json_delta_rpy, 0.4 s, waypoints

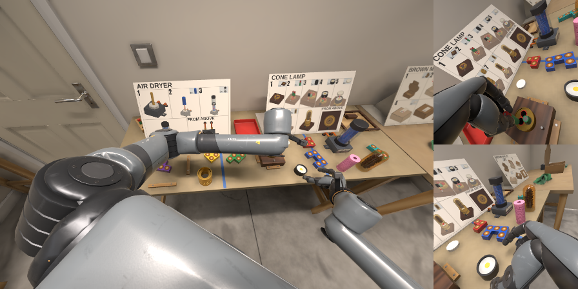R 534 -185 53, 42 57 -71, 74 -67 -10, 43, tips 17 6 123, 27 87 125, 6 44 75, -13 41 67. L 570 8 108, 0 0 -100, -100 5 0, 4, tips 17 -36 123, 24 -56 125, 6 -57 124, -14 -43 56. Base. Head 28 52. Camera 116 36 587, 54 29 -79, 48 -88 0

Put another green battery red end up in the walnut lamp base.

{"right": {"position": {"x": 0.8, "y": 0.6, "z": 0.2}, "thumb": {"thumb_x": 0.2, "thumb_y": 0.1, "thumb_z": 0.0}, "index": {"index_x": -0.1, "index_y": 0.0, "index_z": -0.1}, "middle": {"middle_x": 0.0, "middle_y": 0.3, "middle_z": 0.0}, "ring": {"ring_x": 0.0, "ring_y": -0.1, "ring_z": 0.3}}, "left": {"position": {"x": 1.9, "y": -3.5, "z": -2.0}, "rotation": {"roll": -0.1, "pitch": 0.0, "yaw": -0.1}, "grip": 0.00, "thumb": {"thumb_x": 2.0, "thumb_y": -14.2, "thumb_z": -4.5}, "index": {"index_x": -1.0, "index_y": 7.2, "index_z": -2.4}, "middle": {"middle_x": 0.0, "middle_y": 7.0, "middle_z": -3.2}, "ring": {"ring_x": 0.2, "ring_y": 0.4, "ring_z": 0.4}}, "base": {"forward": 0.0, "left": 0.0, "turn_left": 0.1}}
